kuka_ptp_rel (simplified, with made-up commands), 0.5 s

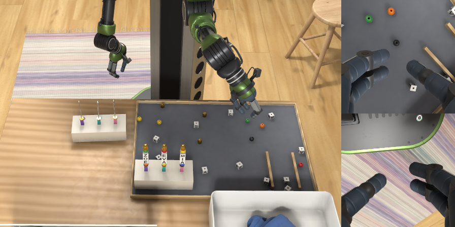R joints -21 -12 37 14 -64 10, 73 -198 548, 0 -1 -100, 100 0 0, 27, tips 0 -23 145, 12 22 147, -12 22 147. L joints 46 -4 114 -37 -75 -155, 277 583 975, -25 18 -95, 20 97 14, 20, tips 0 19 145, 12 -18 147, -12 -18 147. Torso joints 726. Base. Camera 1283 1043 2102, -54 -42 -73, -63 78 2

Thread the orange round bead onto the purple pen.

R: GRIP(27.2)
L: PTP_REL {A1 15.45, A2 -0.61, A3 4.48, A4 10.48, A5 -4.08, A6 3.08}
L: GRIP(20.2)
